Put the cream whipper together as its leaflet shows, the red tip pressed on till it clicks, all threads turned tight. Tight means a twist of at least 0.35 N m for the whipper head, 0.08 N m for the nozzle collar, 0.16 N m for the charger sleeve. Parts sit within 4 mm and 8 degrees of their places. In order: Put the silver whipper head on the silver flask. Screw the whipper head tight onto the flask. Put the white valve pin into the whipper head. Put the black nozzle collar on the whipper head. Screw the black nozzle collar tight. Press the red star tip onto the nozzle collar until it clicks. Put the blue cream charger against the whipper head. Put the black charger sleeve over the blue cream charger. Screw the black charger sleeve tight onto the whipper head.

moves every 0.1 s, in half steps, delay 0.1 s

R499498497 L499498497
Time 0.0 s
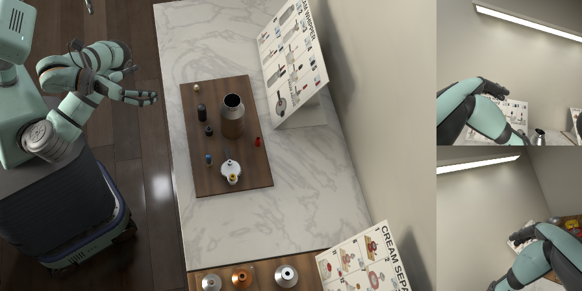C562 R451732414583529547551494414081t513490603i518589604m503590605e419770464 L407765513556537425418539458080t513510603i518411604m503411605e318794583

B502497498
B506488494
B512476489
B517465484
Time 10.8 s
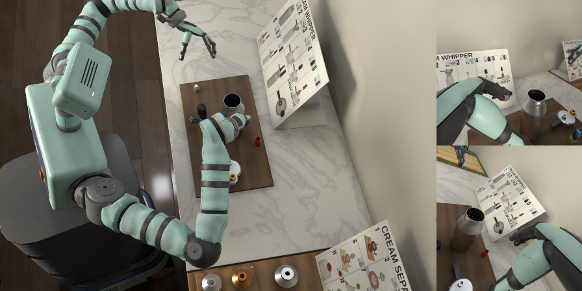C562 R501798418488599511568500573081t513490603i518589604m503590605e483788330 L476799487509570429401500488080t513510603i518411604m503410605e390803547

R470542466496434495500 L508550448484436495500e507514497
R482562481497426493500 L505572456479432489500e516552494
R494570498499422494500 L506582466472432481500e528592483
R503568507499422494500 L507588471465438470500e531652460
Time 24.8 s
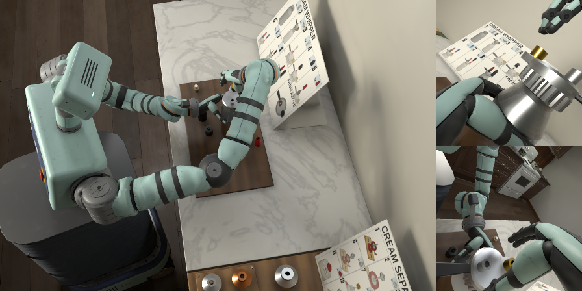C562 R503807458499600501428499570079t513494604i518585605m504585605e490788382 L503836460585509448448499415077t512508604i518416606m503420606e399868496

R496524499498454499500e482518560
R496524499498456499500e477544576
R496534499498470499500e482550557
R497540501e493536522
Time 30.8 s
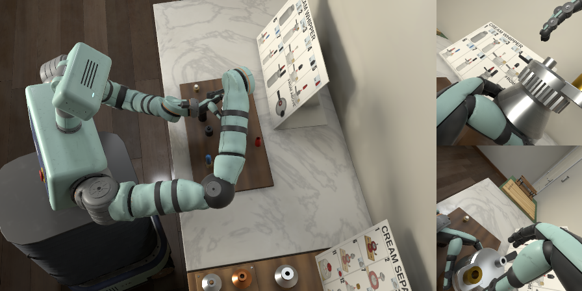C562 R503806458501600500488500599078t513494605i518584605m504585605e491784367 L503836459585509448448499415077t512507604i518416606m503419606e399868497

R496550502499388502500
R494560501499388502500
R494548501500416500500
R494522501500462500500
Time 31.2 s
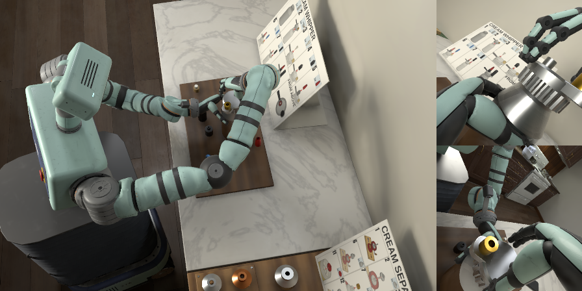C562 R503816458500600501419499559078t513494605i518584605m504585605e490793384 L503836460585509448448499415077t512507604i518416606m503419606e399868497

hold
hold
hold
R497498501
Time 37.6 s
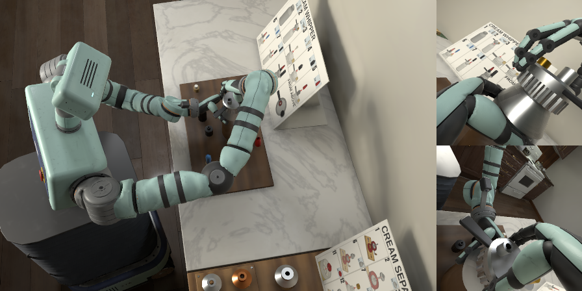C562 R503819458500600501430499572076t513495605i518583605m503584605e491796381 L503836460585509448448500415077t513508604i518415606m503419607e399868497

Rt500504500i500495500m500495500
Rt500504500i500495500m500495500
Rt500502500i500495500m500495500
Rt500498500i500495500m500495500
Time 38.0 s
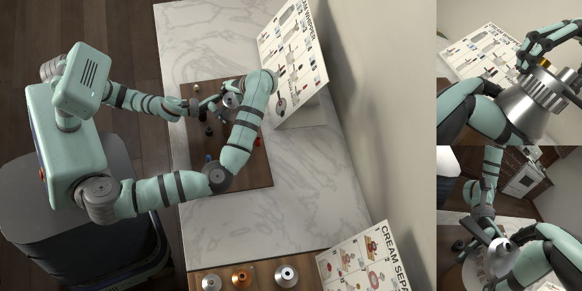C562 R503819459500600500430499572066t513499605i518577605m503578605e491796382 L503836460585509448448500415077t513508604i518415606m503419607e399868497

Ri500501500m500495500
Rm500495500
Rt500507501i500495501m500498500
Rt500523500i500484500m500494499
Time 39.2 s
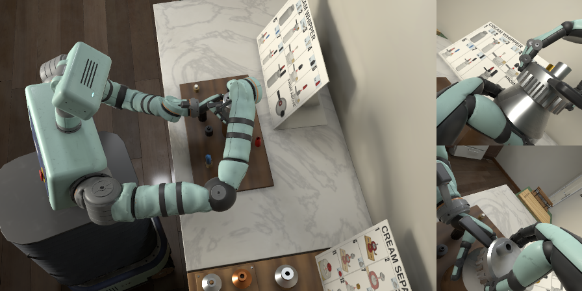C562 R504819458501600500489500599060t513501605i518574606m503574605e492795369 L503836459585509448448500415077t512507604i518415606m503419607e399868497

R497498498502610501500
R497498498500610500500e493446514
R496498499498610499500
R496498499498612499500
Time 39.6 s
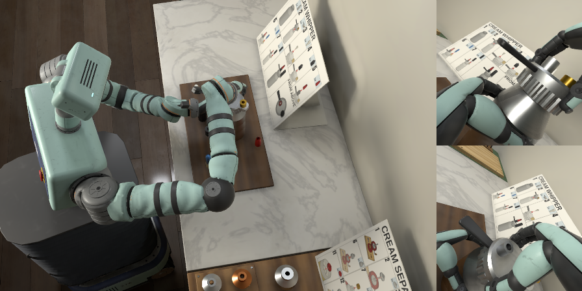C562 R503819458500600500565500576060t512502605i518574606m503575605e491784365 L503836459585509448448500415077t512507604i518415606m504419607e399868497

R496498499498608499500
R497496498499592497500
R494496498499574497500
R494496498498554499500t508536495i498473496
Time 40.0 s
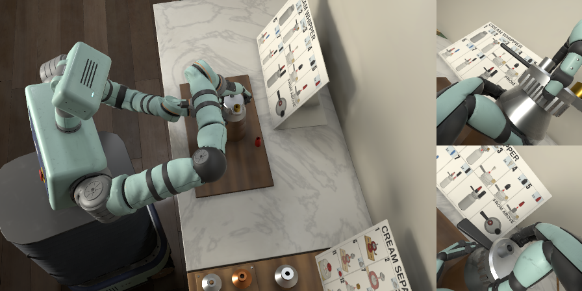C562 R504819458501600500599499513060t508503605i519575606m503576605e486770378 L503836459585509448447500415076t511508604i518418607m504420607e399868497

R496496499500538500500 Lt501459501
R496496499500522500500t513536495m500482498
hold
Rt514536495
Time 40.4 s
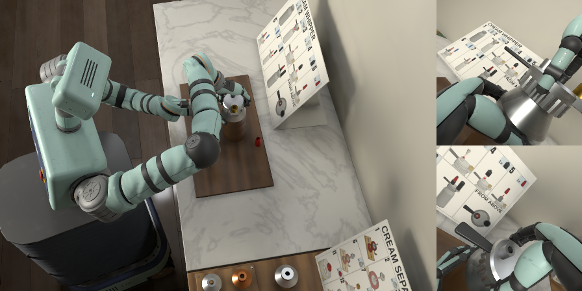C562 R504819458502600500599498490060t506503605i519574606m504576605e482765386 L503836459584509447447500415075t511508604i518420607m504421607e399868497

Lt503459501
Rt511528498i497479498m499486498 Lt502469502i500511501m499509499
Rt503509501i499493500m500495500 Lt500490502i500503501m500503500
Rt499500500i500501500m500501500 Lt500501500i500499500m500499500
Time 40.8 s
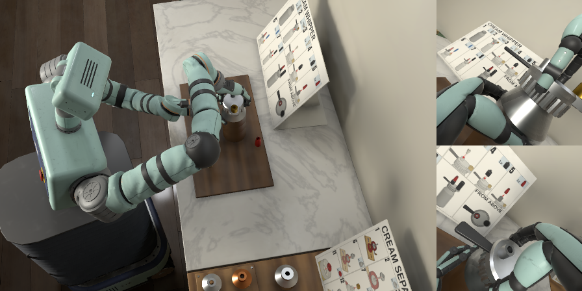C562 R504819458502600500600498490060t508503605i519574606m504576605e482765386 L503836459584509447447500415075t512508604i518419607m504421607e399868498

Rt499499500m500502500 Lt499501500m500498500
Rt499498500i500501500m500501500 Li500498499m500497500
R496498499499502502500t500498500i500501500m500501500 Lt500499500m500497500
R496494499t501494500i500506500m500505500 Lt500499500m500497500
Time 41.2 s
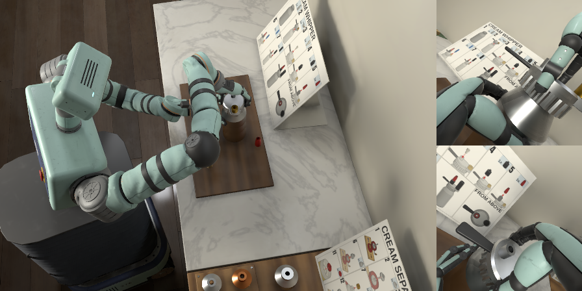C562 R503819458501600500599499489066t507501605i520578605m505580605e482765386 L503836460585509448448500415080t511513602i518419607m504418607e399868497

R497474498t503491499i499512499m499511500
R497454498t505491499i498511498m499512500 L496496499
R497440498i498506499m499506500 L485494505t499499500i500497499
R497438498i499501500m500501500 L475494512
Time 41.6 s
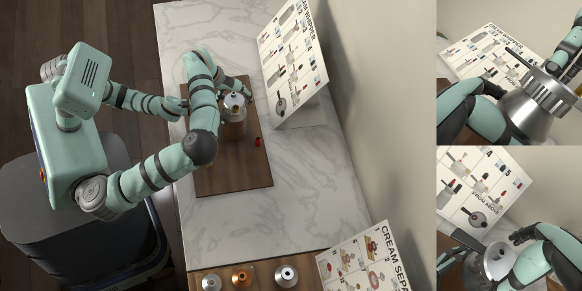C562 R503813458501600499599499489081t510492604i519590604m504591606e481762386 L503836460585509448448500415080t512512602i518419607m504416607e399868497

R496460499t502498500m500498500 L461494523e469502525
R497486501 L453492529t500500501i500495499m500497500e460502531
L453492529t501500501i500493498m500495499e461502530
L459494523t502499501i500493498
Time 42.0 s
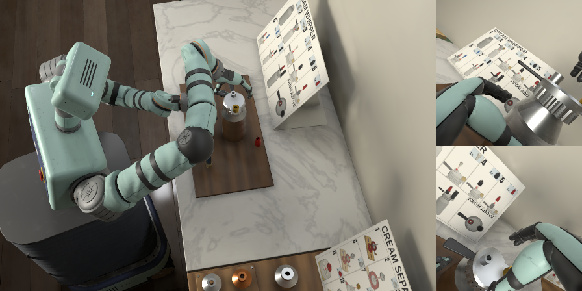C562 R503806458501600499599499489081t512489603i518590604m504590606e479758386 L494835465585509448448500415080t511512603i518418607m504415607e393869501

L476496511
L492496502i500496498m500498499
L498496499
hold
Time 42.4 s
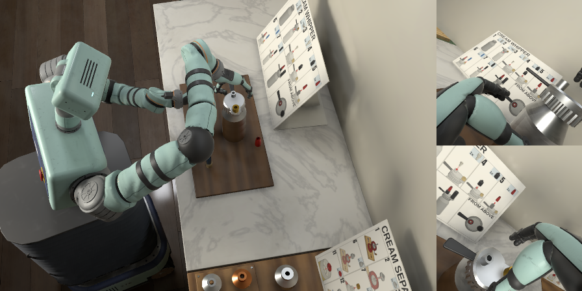C562 R503806458501600499599499489081t513489603i518590604m504590606e479759386 L490834468585509448448500415080t512511603i518413605m504411606e387869504

hold
hold
Lm499501500
Li498496499m499513500
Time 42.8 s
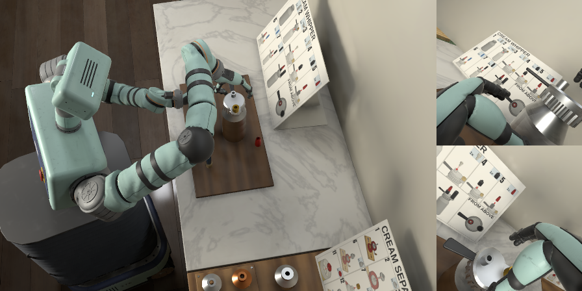C562 R503807458501600499599499489081t513489603i518590604m504590606e479759386 L490834468585509448448500415080t513511603i518415605m504410605e388869504

Li497496499m500540488
Li496497499m501547471
Lm502536460
Lm501516469
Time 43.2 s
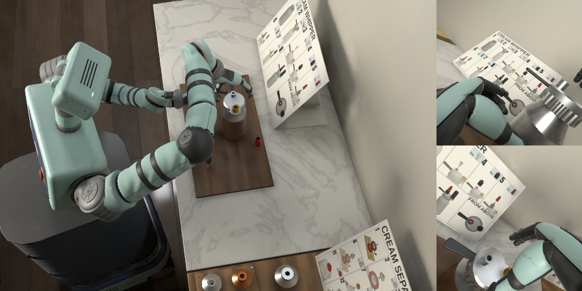C562 R503806458501600499599499489081t513489603i518590604m504590606e479759386 L490834468585509448448500415065t513511603i514412604m504454586e388869504

hold
Lm500501494
hold
R496488488506502499500 L490498508501500503500t500495501i499510501
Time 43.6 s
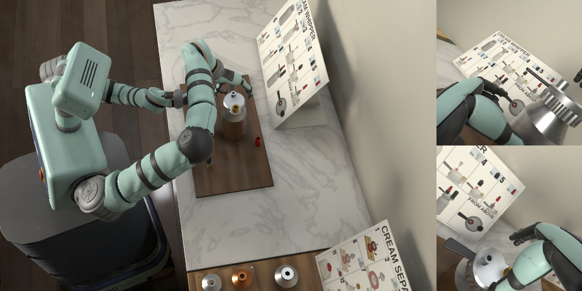C562 R503806458501600499599499489081t513489603i518590604m504590606e479759386 L490834468585509448448500415060t513510603i513411604m505463563e388869504

R493474471513504499500 L475498524503500507500t500489501i499515501
R490478450527506496500 L461498541508502513500t500488501i500515501e469480554
R484504430549510491500 L452500559516504520500t500487500i500512500e463464579
R483530424564510489500 L449506574520506528500t500489500i500513500e455446595
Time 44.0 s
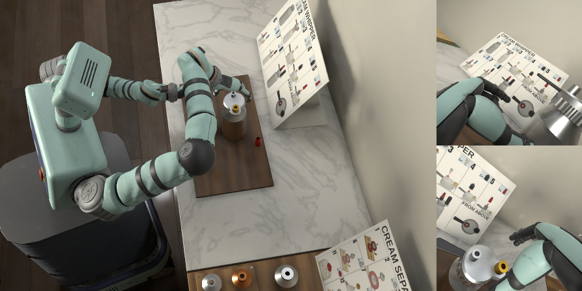C562 R502804451504599515599498485081t513489603i518590604m504590606e480757376 L484835475584517448447500415042t513499605i513427605m505463562e383867510

R484544432571508489500 L450510580523510534500t500488500i500512500e452424602
R488540452561504490500 L460508569521510530500t500488500i500505500e458420590
R489530476540500493500e518578440 L471506548515508522500t500490500i500505500
R489522491527500496500e535630465 L481506533512506515500t500499500i500504500
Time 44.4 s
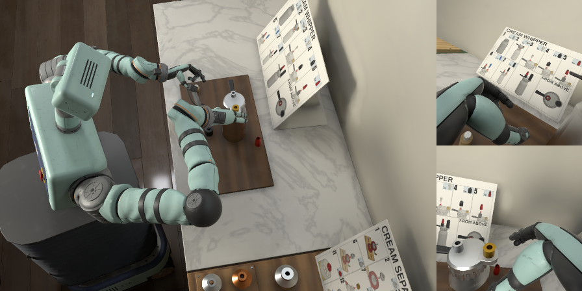C562 R499812440513580558598499480081t513489603i518590604m504590606e484767349 L474838490574542447442500419022t513486605i513438605m505463562e372853530

R495518490524502496500e533670479 L486504529510506514500t501489498i502517496m500500499
R501518484525502495500e514656478 L487504527508506513500t500498500i500502500m500500501
R501518484525502495500e497616479 L484502525510506511500t500491498i500507498m501500500
R497526483532502492500e484610470 L478506533511510512500t500501501i499493502m500500501
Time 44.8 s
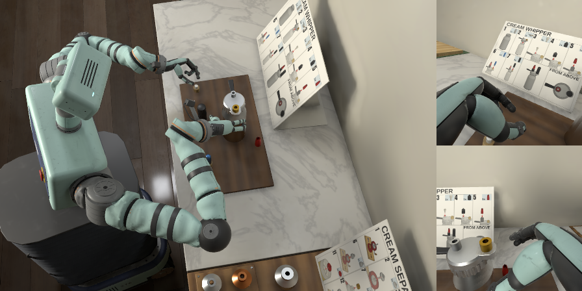C562 R499816438515568572598500479081t513489603i518590604m504590606e489796342 L470840497566553447438500422011t513479604i514447604m505463562e367843538

R493546481551502488500e455656452 L470518557517520518500i499495501
R495566482566502486500e417698444 L466530571520526520500t500503501
R498574489568504484500e385700456 L471536567516526515500
R502570501556504484500e383668485 L481540547511520509500
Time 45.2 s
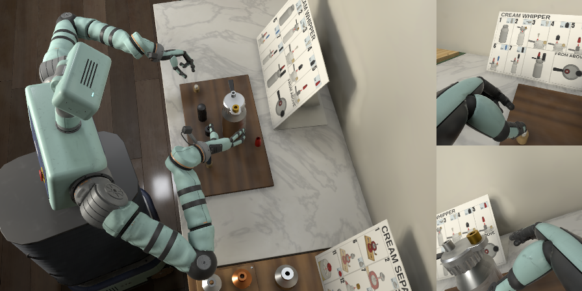C562 R498825436520534592598501478081t513489603i518590604m504590606e479828332 L464846509551567446427500432014t513480605i513442605m505463562e357826545

R506550520537502488500e415618521 L498538518504512505500
R506530530520502494500e453574536 L508528498501508503500
R504512519e478534526 L507512493502504501500
R499502504503500499500e492510509
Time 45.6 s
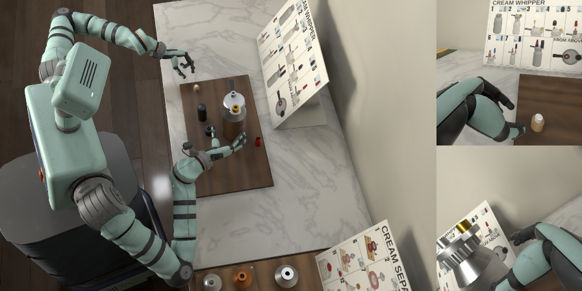C562 R500834440523510597597500477081t513489603i518590604m504590606e461854333 L463854513543570443421500439014t513480605i513442605m505463562e355821546

Re499502502 L498496496
hold
hold
R500498500
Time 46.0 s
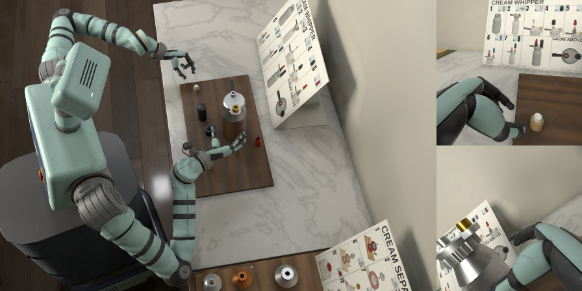C562 R499834440523509597597500477081t513489603i518590604m504590606e460856334 L463854512543571444421500439015t513480605i513442605m505463562e355822546

R500498500
L498496499
hold
hold
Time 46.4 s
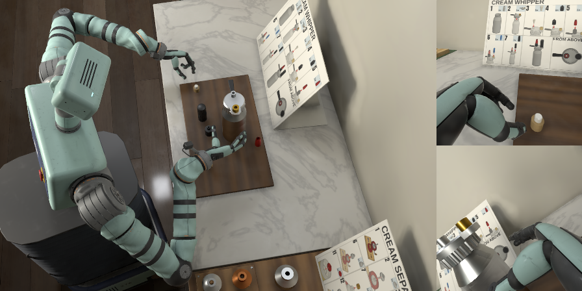C562 R500834440523509597597500477081t513489603i518590604m504590606e460856335 L463854512543571444421500439015t513480605i513442605m505463562e355822546

R505500518e500514526 L507506486
R512500537e496528550 L515514474
R514502545e494530561 L518516469
R501498498500500500500 L500498500
